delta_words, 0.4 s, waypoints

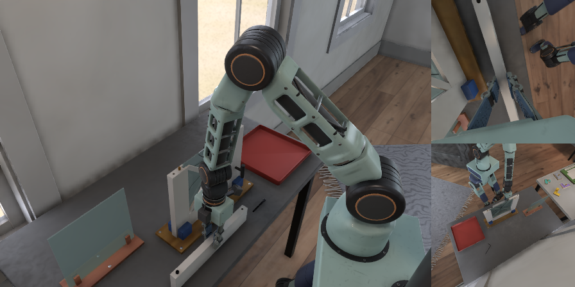R 10 871 655, -1 100 0, 77 1 -63, 21. Base. Camera 934, 1 61 79, 100 -2 0

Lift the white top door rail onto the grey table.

R down 3 close 21 B500500500
